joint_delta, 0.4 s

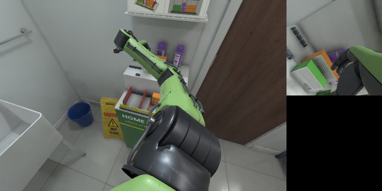R joints 27 62 86 -112 38, 382 -665 1134, -43 -28 -86, 24 -95 19, 56, tips 15 11 124, 24 82 125, 6 82 125, -10 40 66. Torso joints 764. Base. Head -62 48. Camera 87 -70 1518, 32 -59 -74, -88 -47 0

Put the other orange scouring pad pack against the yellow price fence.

R671503282620432499i500500500m500500500r500500500 B500500500 E501500
